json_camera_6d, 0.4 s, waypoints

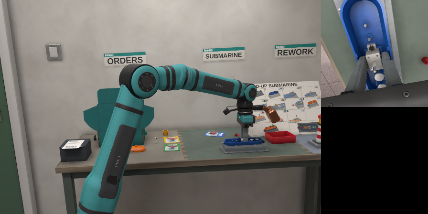R 396 150 1422, 4 98 21, -1 -21 98, 26. Base. Camera 1310, -5 -98 -20
{"arm": {"position": [0.396, 0.150, 1.422], "rotation": [-0.999, 0.044, -0.001, -0.010, -0.206, 0.978], "gripper": 0.026}, "base": [0.000, 0.000, 0.000]}

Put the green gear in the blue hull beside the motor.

{"arm": {"position": [0.394, 0.113, 1.414], "rotation": [-0.999, 0.044, -0.001, -0.010, -0.206, 0.978], "gripper": 0.026}, "base": [0.000, 0.000, 0.000]}
